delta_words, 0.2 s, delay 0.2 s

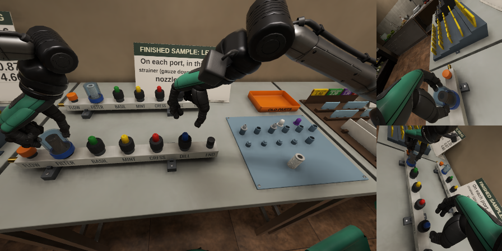R 11 230 269, 0 100 0, -81 1 59, 42, tips 15 18 124, 24 75 125, 7 75 125, -10 40 66, -21 39 59. L -326 287 240, 1 100 1, 91 -1 41, 43, tips 17 -18 124, 23 -77 125, 6 -75 125, -10 -43 56, -22 -42 51. Base. Head -19 36. Camera 407, 3 69 72, 100 -5 0

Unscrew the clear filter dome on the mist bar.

R right 0 open 1t500500500i500500500m500500500r500500500l500500500 L right 1 away 1 cw 33 open 9t500505500i500494500m500494500r500501502l500501502 B500500500
